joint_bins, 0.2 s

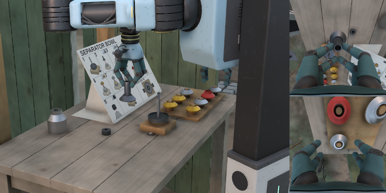R joints 72 69 -99 93 81 -65 2, 446 -386 67, -1 0 -100, 91 41 -1, 80, tips 19 -48 131, 19 48 131, -19 48 131, -19 -48 131. L joints 87 51 -98 130 -98 84 104, 349 139 187, 0 1 -100, 91 41 0, 16, tips 19 17 130, 19 -16 131, -19 -6 128, -19 6 128. Torso joints 806. Base. Camera -805 993 640, 74 -59 -33, -62 -78 0

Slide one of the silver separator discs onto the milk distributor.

128 128 128 128 128 128 128 182 128 128 128 128 128 128 128 128 128 128 128 128 131 93 132 113 134 131 148 2 128 128 128 128 128 129 128 127 129 128 129 129 128 128 128 128
